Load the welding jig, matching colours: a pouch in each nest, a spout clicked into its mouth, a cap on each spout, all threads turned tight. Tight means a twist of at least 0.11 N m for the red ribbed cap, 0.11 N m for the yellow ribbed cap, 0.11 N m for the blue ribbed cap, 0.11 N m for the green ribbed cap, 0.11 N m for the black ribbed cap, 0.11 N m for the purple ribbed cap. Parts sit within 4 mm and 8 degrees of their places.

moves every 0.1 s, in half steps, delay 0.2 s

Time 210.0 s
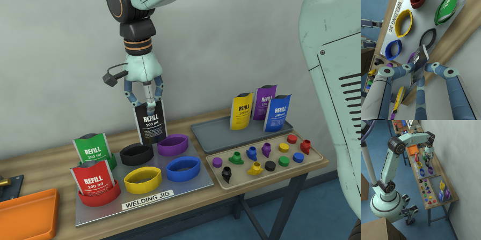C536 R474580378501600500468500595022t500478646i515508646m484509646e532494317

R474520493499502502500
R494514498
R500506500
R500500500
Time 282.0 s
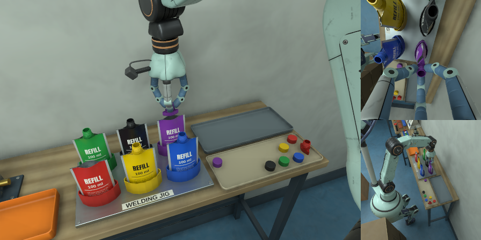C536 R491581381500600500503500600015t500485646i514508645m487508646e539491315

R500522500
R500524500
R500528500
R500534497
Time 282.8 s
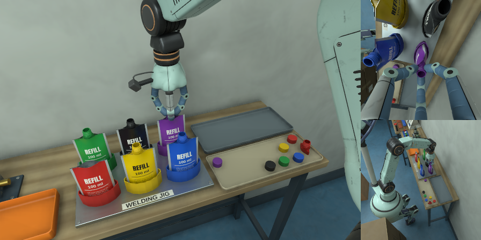C536 R491588381499600501495499600014t500486645i514508645m488508645e537492317

R500520500m534480472
R500504500
R500500500
hold
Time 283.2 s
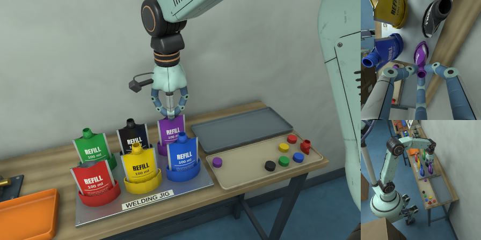C536 R491588381499600501495499600014t500486644i514508644m488508644e537492317

hold
Rt500520489i475485483m526485482
R500500500t500507497i491495496m510494496
Rt500499500i501500500m499500500
R500500500t500497500i502501500m498501500
R500498500t500496499i503502499m496502499
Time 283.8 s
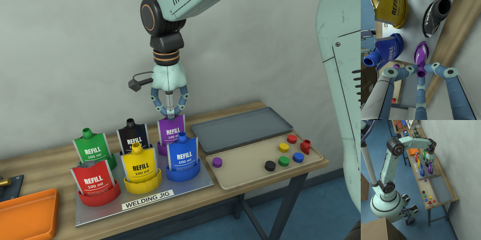C536 R491588381500600500495500600015t500485645i514508645m487508645e537492317

R500494500t500490500i509505500m490506500
R500478500t500490501i509505501m490506501
R506462500500498500500i505503501m493504501
R531458501500492500500i502501501
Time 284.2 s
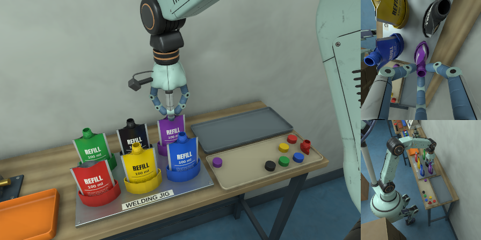C536 R491587381500600500495500600026t500479645i519511645m483510645e538492317

R561466500500486500500i500500501
R588488497500478500500
R602508496500468500500
R607524495500464500500
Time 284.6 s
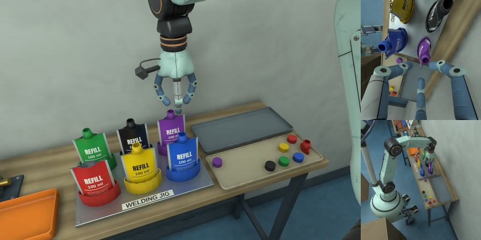C536 R497579381500600500489500599040t500472646i524514646m476514646e542489313

R609530497500464497500
R607532495500466497500
R605532495500466497500
R607534495501464498500
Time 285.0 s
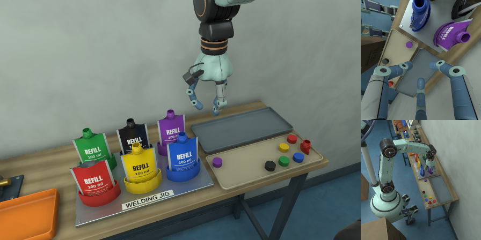C536 R520583380499600500465500594040t500472646i524514646m476514646e549485307

R606534497500464500500
R606532497498464499500
R606532497500464497500
R607534495501464498500
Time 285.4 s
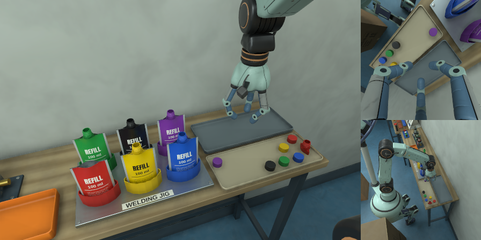C536 R543591379499600500441499581040t500472646i524514646m476514646e552485305

R607534495501464498500
R606534497500464497500
R603534497500466497500
R594532499501466498500
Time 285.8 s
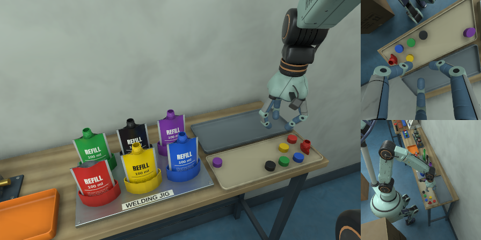C536 R566598378499600500422499562040t500472646i524514646m476514646e555485309

R579532497501468498500
R547536498500478497500
R516536500500490497500
R502524501
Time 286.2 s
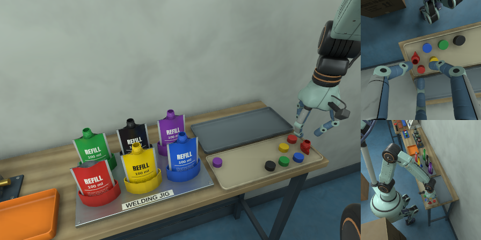C536 R585604378499600500410499543040t500472646i524514646m476514646e560487316

R500508500
hold
hold
hold
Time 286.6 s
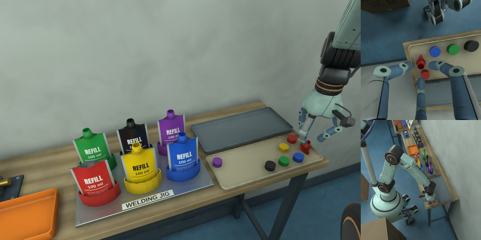C536 R589610378500600500407500537040t500472646i524514646m476514646e562489320

R500516500500498500500t500504500i496498500m503498500
R500532500
R499534502t500504500i496498500
R500526500t500504500i496498500m503498500
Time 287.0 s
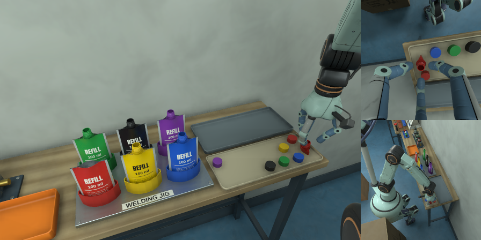C536 R589612377500600500407500536036t500474646i522513647m477514646e562489320

R500512500t500504500i496498500m503498500
R500504500t500504500i496497500m503498500
Rt500504500i496497500m503498500
Rt500504500i496497500m503498500
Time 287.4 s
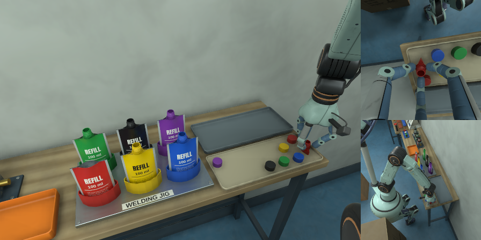C536 R589617378500600500407500536027t500479646i518510647m481511646e563491324

Rt500504501i495498500m503498501
Rt500504501i495498500m503498501
Rt500504498i493496496m506496497
Rt500516490i479487485m521488486
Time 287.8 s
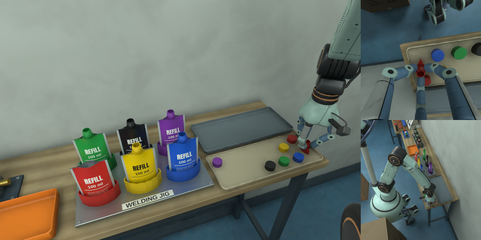C536 R589617378500600500407500536019t500483647i514508647m483510647e563491324

Rt500526482i468481472m533481473
Rt500528481i466481470m535480470
R500496500
R498478499i468482472
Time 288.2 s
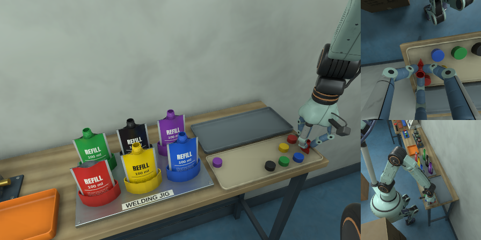C536 R589617378500600500407500536015t500485645i512506645m485509646e563491324

R491460498
R467456492500506500500
R438458486500514500500
R415458479500522500500
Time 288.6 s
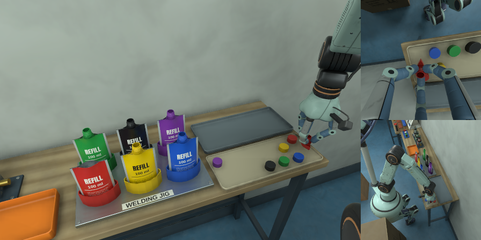C536 R587611377500600501407500537014t500486645i511506645m485509646e562489321

R405460476499526502500
R399458476499530502500
R398458475499530502500
R398458475499530502500
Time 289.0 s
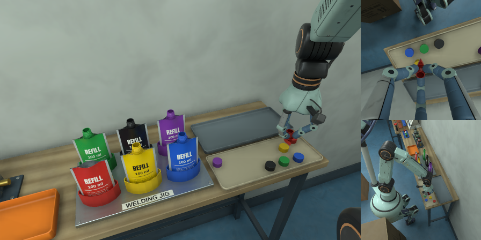C536 R569602373501600500414500552014t500486645i511506645m485509646e555485308

R398458475499530502500
R396458476499528502500
R396458476500528503500
R398458475500530503500
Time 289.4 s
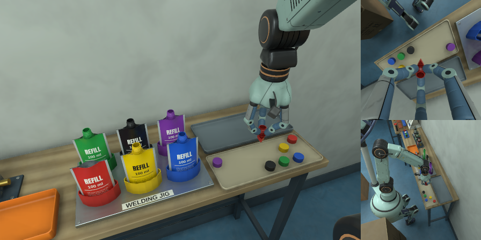C536 R547593367501600500428501570014t500486645i511506645m485509646e553482296

R399458476499530502500
R399460476499530502500
R395460475499530502500
R395460475499528502500
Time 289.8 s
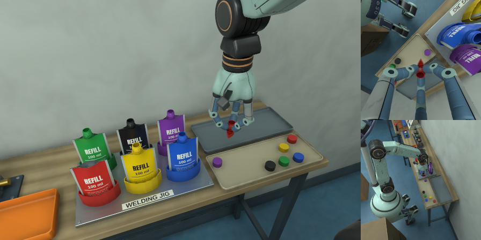C536 R527585362501600501443500582014t500486645i511506645m485509646e555481291

R395462475499530502500
R393472474500530503500
R390480474500530503500
R388488474499530502500i468483473m534478470
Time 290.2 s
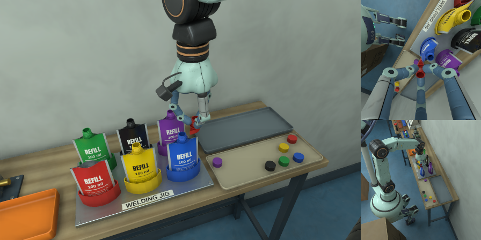C536 R505576357501600500462500593014t500486645i511506645m485509646e555482294

R390496474499528502500
R389504472499528502500
R387508471499530502500
R390512474500530503500
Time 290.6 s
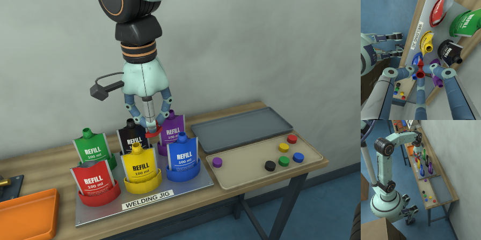C536 R479573350501600500486500599014t500486645i511507645m485509646e547484300

R390518474500530503500
R398524475500530503500
R412526479499528502500
R441530486499520502500
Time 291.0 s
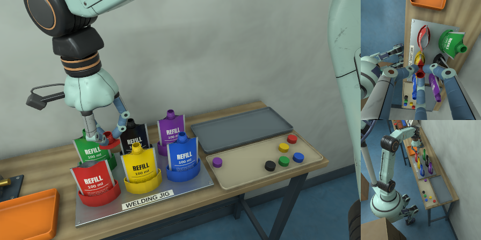C536 R458575345501600500506500600014t500486645i511507645m485509646e532490306

R471530494500512503500
R491518498
hold
hold
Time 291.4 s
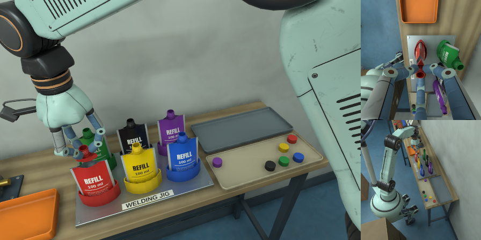C536 R445581342500600500522500598014t500486645i511507645m485509646e521496308

hold
Rt499526483i468483474m535479469
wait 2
R498508499500496497500
R500516497500494497500
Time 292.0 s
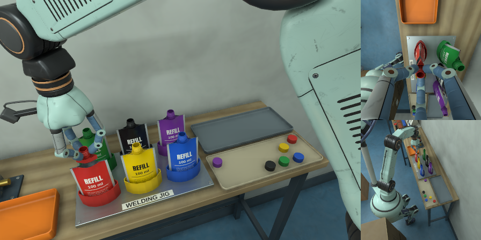C536 R445581342500600500522500598014t500486645i511507645m485509646e521496308

R500520497
R501522498
R500528500
R502534501
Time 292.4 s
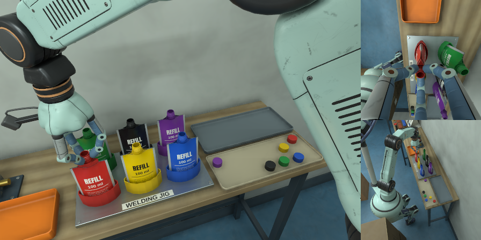C536 R445585341501600500519500598014t500486645i511507645m485509646e520497309

R502536501
R502544501i467481471m534480473
R500544500
R503540500
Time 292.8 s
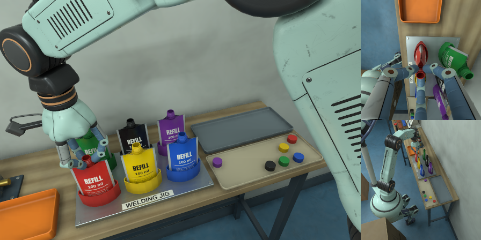C536 R445588341500600500519500598014t500486645i511507645m485509645e519497309

R503522500
R502506501
R502502501
hold
R501504498
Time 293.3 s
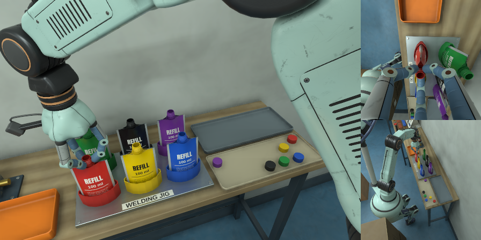C536 R444588341501600500519500598014t500486644i511506644m485509645e519497309

hold
Rt500521488i474485480m527484481
Rt500507497i490494495m510494495
R500502500t500499500i501500500m499500500
Rt500497500i502501500m498501500
R500502500t500496500i504502500m497502500
R500500500t500487501i513508501m490506501
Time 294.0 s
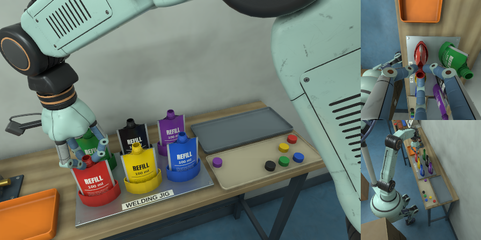C536 R445588341501600500519500598017t500484645i512507645m483509645e519497309

R500496500t500487501i513508501m489506501
R502480501t500492501i509506501m494503501
R506464502500498500500m499501500
R525464508500486500500
